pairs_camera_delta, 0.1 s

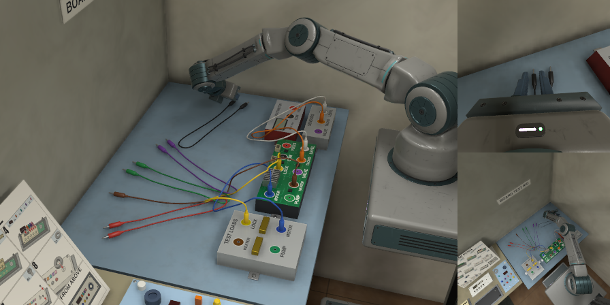R 10 -185 1913, 38 14 91, 86 32 -41, 22. Base. Camera 1008, 1 -81 -58

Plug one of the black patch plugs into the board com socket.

position x=-1 y=+1 z=+1 rotation rx=-0.1 ry=+0.0 rz=+0.0 | base forward=+0 left=+0 turn_left=+0.0
